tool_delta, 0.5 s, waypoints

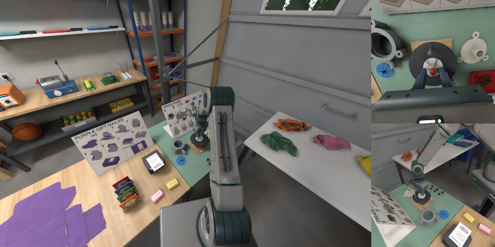R 109 714 639, 0 100 0, 78 0 63, 32. Base. Camera 822, 0 68 73, 100 0 0

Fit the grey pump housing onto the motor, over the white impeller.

R501498480500500500500 B500500500
